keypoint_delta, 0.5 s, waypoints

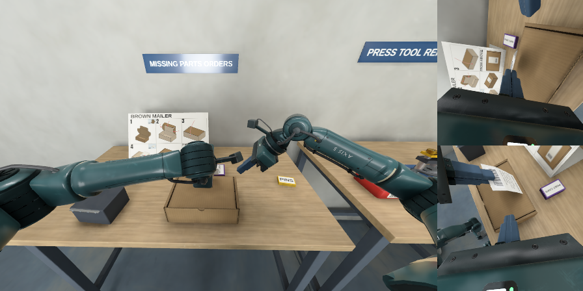R 75 303 385, -60 78 17, 28 1 96, 0. L -37 299 385, 1 67 74, -3 74 -67, 0. Base. Camera 489, 0 48 88, 100 0 0

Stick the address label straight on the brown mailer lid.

R499501501499500496501500504 L506532491501500500501500500 B500500500
